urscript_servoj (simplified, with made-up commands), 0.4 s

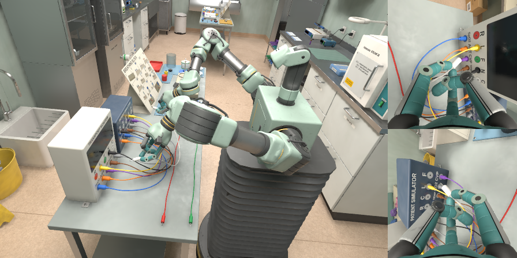R joints 126 28 -127 124 -141 92 94, 542 -201 1008, 62 -29 -73, -66 30 -69, 15, tips 0 28 102, 9 1 144, -8 0 144. L joints 121 22 -119 117 -138 101 91, 545 152 1009, 57 32 -76, 67 35 65, 16, tips 0 -29 103, 9 -4 146, -9 -5 145. Torso joints 308. Base. Camera 357 798 1614, 0 -82 -58, -100 -6 7
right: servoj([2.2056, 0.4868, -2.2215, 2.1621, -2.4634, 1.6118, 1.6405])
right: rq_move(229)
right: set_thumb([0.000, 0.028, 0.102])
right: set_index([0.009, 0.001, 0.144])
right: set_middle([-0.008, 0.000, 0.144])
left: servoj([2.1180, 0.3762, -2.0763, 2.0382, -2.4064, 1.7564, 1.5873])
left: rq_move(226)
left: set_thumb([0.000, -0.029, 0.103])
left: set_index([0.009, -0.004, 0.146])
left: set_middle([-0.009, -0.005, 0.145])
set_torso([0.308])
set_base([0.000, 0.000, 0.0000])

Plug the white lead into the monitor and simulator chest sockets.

right: servoj([2.0873, 0.5155, -2.1722, 2.0338, -2.5045, 1.3129, 1.4229])
right: rq_move(255)
right: set_thumb([0.000, 0.029, 0.102])
right: set_index([-0.004, -0.001, 0.138])
right: set_middle([0.005, 0.000, 0.138])
left: servoj([1.9943, 0.3160, -2.0031, 1.8710, -2.4226, 1.4881, 1.3523])
left: rq_move(253)
left: set_index([-0.003, -0.002, 0.139])
left: set_middle([0.003, -0.003, 0.140])
set_base([0.000, 0.000, 0.0001])
